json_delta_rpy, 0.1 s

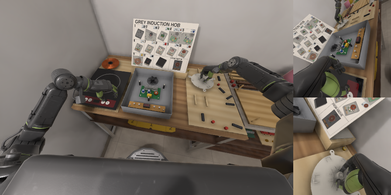R 637 -386 50, 0 0 -100, 93 38 0, 9, tips 15 29 124, 16 64 125, 6 44 72, -10 40 64, -21 39 58. L 399 222 108, 3 -1 -100, -59 81 -3, 37, tips 15 -21 124, 23 -73 125, 7 -72 125, -10 -40 66, -22 -39 60. Base. Head 3 55. Camera 96 3 556, 57 3 -82, 5 -100 0

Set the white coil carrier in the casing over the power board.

{"right": {"position": {"x": -1.9, "y": 2.4, "z": 18.9}, "grip": 0.00, "thumb": {"thumb_x": 0.6, "thumb_y": 2.6, "thumb_z": -1.1}, "index": {"index_x": 0.2, "index_y": -2.0, "index_z": -1.0}, "middle": {"middle_x": 0.0, "middle_y": 0.0, "middle_z": -1.3}, "ring": {"ring_x": 0.0, "ring_y": 0.0, "ring_z": -1.3}, "little": {"little_x": 0.0, "little_y": 1.0, "little_z": -1.7}}}
